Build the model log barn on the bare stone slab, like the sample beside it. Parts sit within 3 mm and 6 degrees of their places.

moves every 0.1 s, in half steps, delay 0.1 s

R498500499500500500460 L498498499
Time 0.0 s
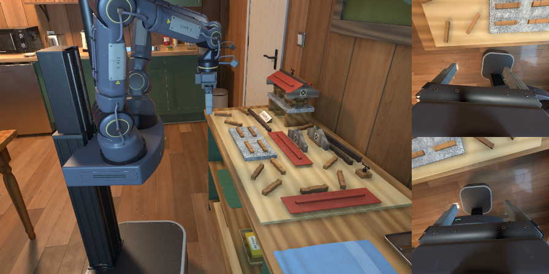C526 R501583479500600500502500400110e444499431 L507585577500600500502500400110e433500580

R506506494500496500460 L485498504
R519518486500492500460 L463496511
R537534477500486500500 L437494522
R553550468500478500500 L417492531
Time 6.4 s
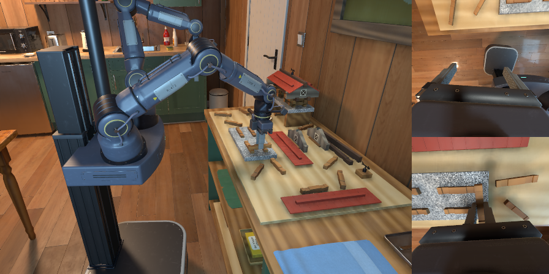C526 R553636504500600500520500402015e497537467 L487583585500600500502500400110e412500578

R497502519500506500500
R498502513
R498502506500502500500
R498504503500502500500
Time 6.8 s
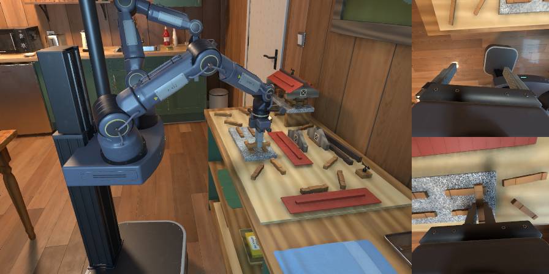C526 R553636507500600500517500401015e497538469 L487583585500600500502500400110e412500578

hold
R498502499
hold
R498502499
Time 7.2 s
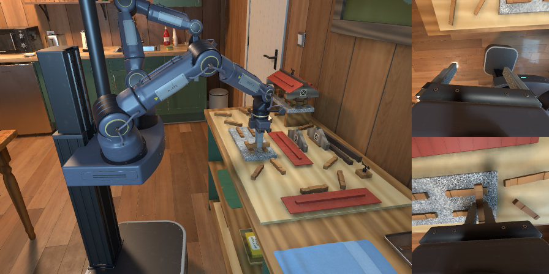C526 R553637508500600500516500401015e497539470 L487583585500600500502500400110e412500578

hold
hold
hold
R498506499
R498514499
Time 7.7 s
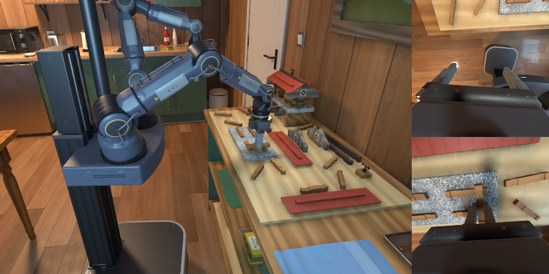C526 R553638508500600500516500401015e497539470 L487583585500600500502500400110e412500578

R497514498
R497508498
hold
hold
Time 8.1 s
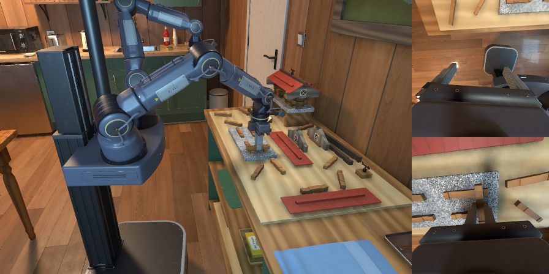C526 R553640508500600500516500401015e498540470 L487583585500600500502500400110e412500578

R498500499
hold
R498500499500500500514
hold
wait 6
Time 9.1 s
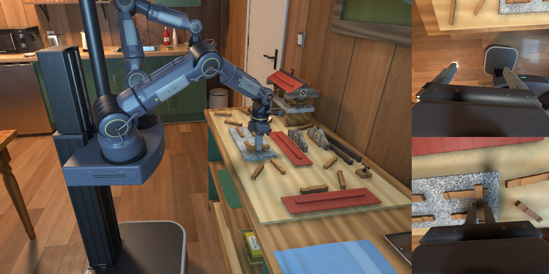C526 R553640508500600500516500401027e498540470 L487583585500600500502500400110e412500578

R498496499501500498503
R498480496501498498500
R497464491500494500500
R496464478500486500500
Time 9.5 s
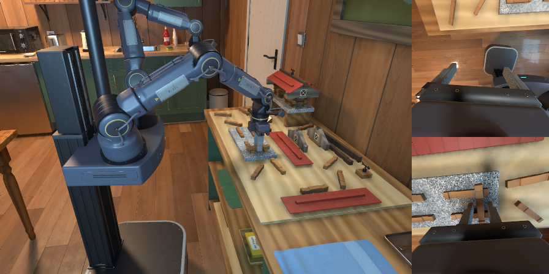C526 R553638508500600500517500401032e497538469 L487583585500600500502500400110e412500578

R492474466500476500500e497480462
R491484456500470500500
R491490453500468500500
R491494453500468500500
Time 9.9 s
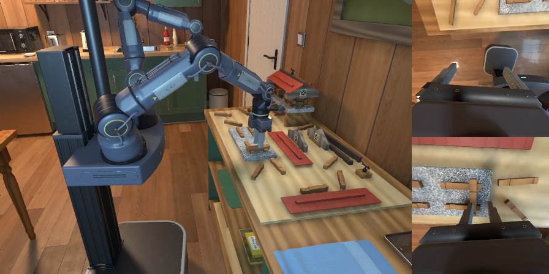C526 R552633500500600500534500406032e496534461 L487583585500600500502500400110e412500578

R489496452500466500500
R489498449500466500500
R490498447500464500500
R491498448500464500500
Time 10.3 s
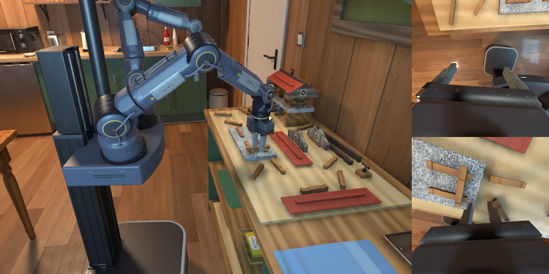C526 R550633490500600500556500417032e495531452 L487583585500600500502500400110e412500578

R489500452500466500500
R489502452500466500500
R490502454500468500500
R491504456500470500500
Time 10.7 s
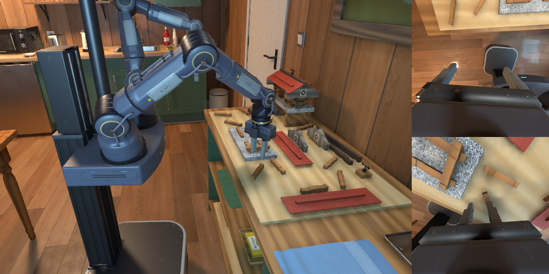C526 R548633480500600500575500434032e494529444 L487583585500600500502500400110e412500578

R492506461500472500500
R494508469500480500500
R495508479500488500500
R497508491
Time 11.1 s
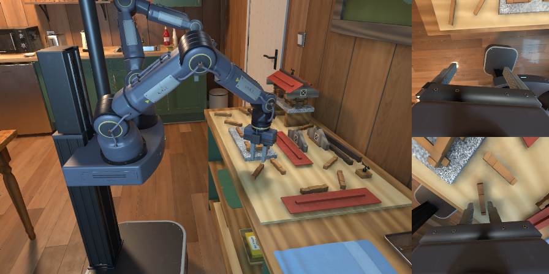C526 R547635473500600501586500448032e493530439 L487583585500600500502500400110e412500578

R498506496
hold
R497500501
hold
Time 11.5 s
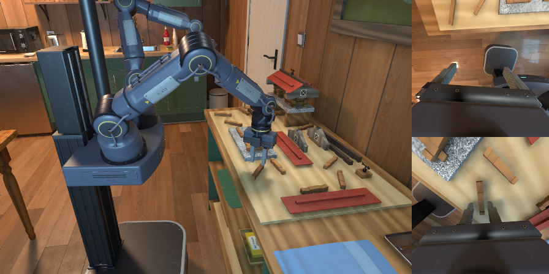C526 R547636472500600501586500449032e493530439 L487583585500600500502500400110e412500578

hold
R501510498
R501524498
R501536498
R498540499
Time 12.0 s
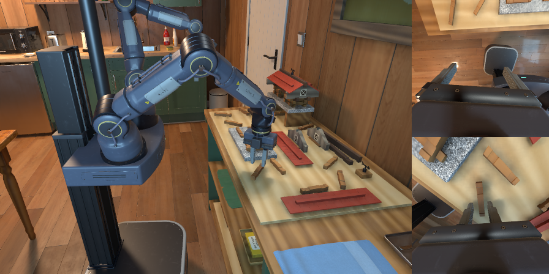C526 R547640472500600501586500449032e495533440 L487583585500600500502500400110e412500578

R498534499
R498528499500498500500
R500514500
R497504501
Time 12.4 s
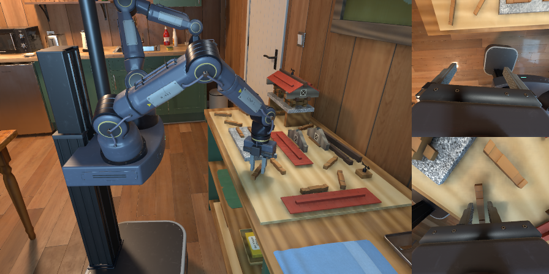C526 R547647472500600500587500450032e498536440 L487583585500600500502500400110e412500578

hold
R498498499500500500468
R498498499
hold
hold
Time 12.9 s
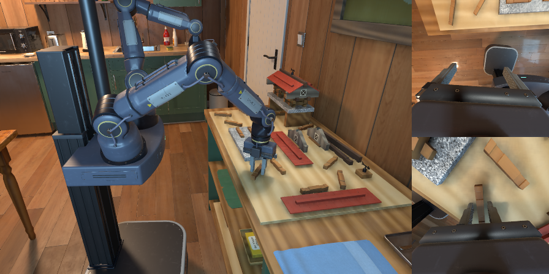C526 R547647472500600500587500450032e497536440 L487583585500600500502500400110e412500578

hold
hold
R498496499
R498478499
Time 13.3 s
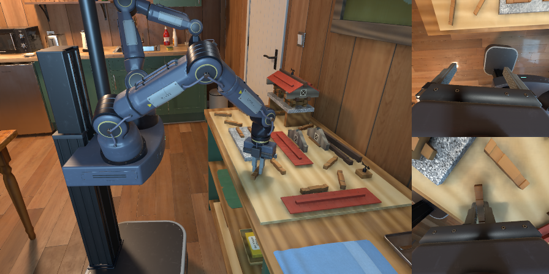C526 R547647472500600500587500450015e497536440 L487583585500600500502500400110e412500578

R498460503500502500500
R501448520500510500500
R501448537500520500500
R502456554500528500500
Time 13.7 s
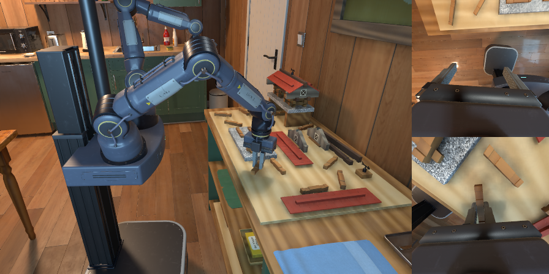C526 R547639475500600500584501446015e495531442 L486583585500600500502500400110e412500578

R502470564498532499500
R502480572500534500500
R503484570500536500500
R502488572500538500500
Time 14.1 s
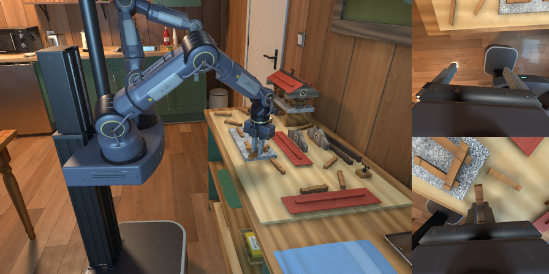C526 R548633489500600500569500428015e495531453 L487583585500600500502500400110e412500578

R504488573501538498500
R503488574501538498500
R504488573500536500500
R502490572500536500500
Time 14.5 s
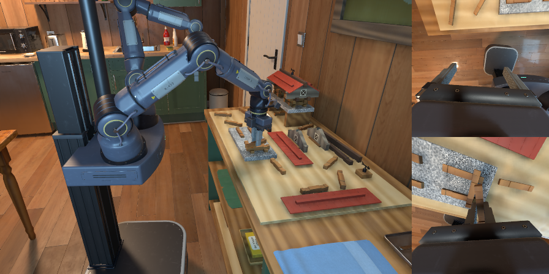C526 R549631504500600500547500412015e495533465 L487583585500600500502500400110e412500578

R503494567500534500500
R504500555501528498500
R502506547501524498500
R501512534501520498500
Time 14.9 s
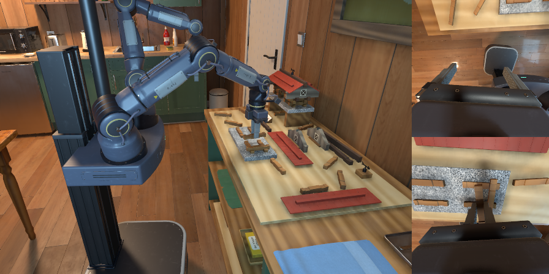C526 R550630518500600500525500403015e495537475 L487583585500600500502500400110e412500578

R499516526500514500500
R500520514500508500500
R499518504
R498516499
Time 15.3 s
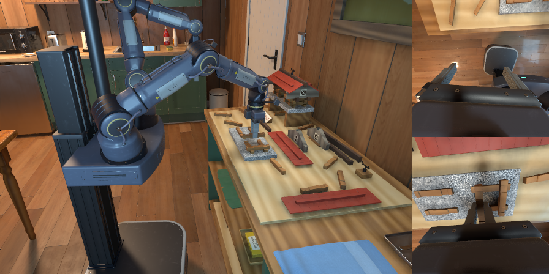C526 R550634523500600500516500401015e495541479 L487583585500600500502500400110e412500578

R498512499
R498508499
R498504499
R498504496
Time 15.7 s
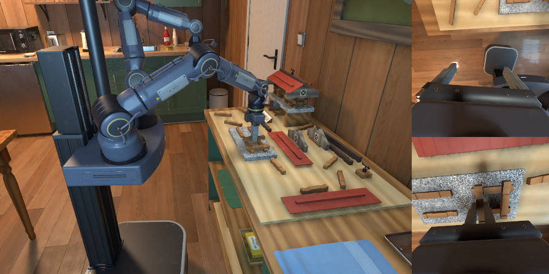C526 R551637523500600500516500401015e496542479 L487583585500600500502500400110e412500578

hold
R499502497
R498500499
hold
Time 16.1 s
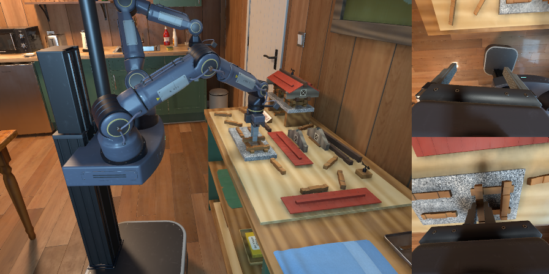C526 R551638523500600500517500401015e496543479 L487583585500600500502500400110e412500578

hold
R498498499
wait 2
R499508497
R499514497
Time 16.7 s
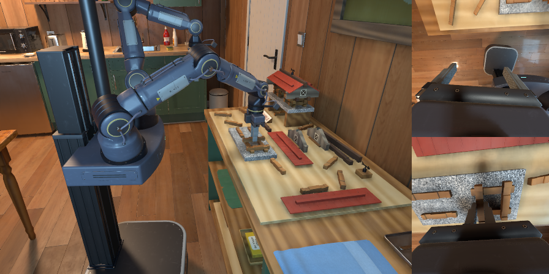C526 R551638523500600500517500401015e496543479 L486583585500600500502500400110e412500578

R499514497
R500508500
R498504499
hold
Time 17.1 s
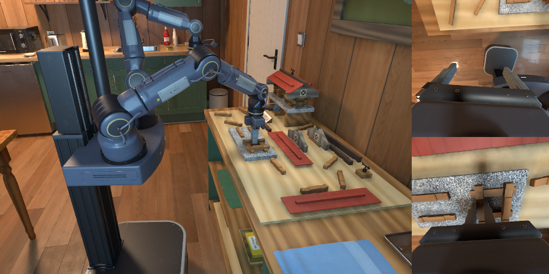C526 R551640523500600500516500401015e497544480 L486583585500600500502500400110e412500578

hold
R498500499502500501514
hold
R498502499500500500500
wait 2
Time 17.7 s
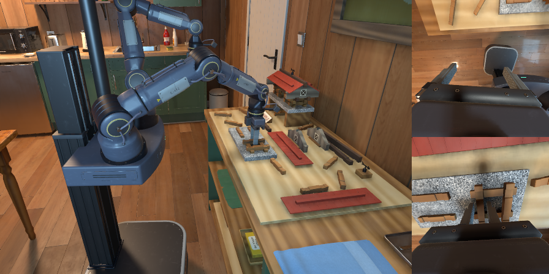C526 R551641523500600500516500401029e497545480 L487583585500600500502500400110e412500578

hold
R498486496 L502506504500502500460
R494466494 L513520513500504500460
R487452479 L525538527501506498460
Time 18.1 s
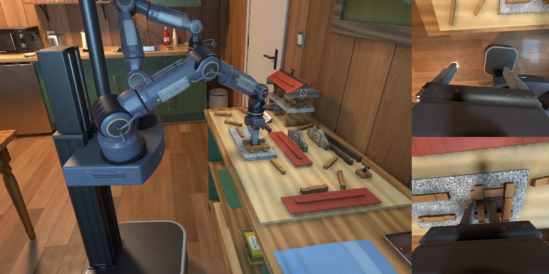C526 R551639523500600500516500401029e496543479 L487584586500600500501500400110e414499579

R474446456500502500500 L536556539501508498500
R463446434 L545568547500510500500
R454448421500504500500 L550572551500510500460
R448454412500504500500e464428428 L551574554501510498460
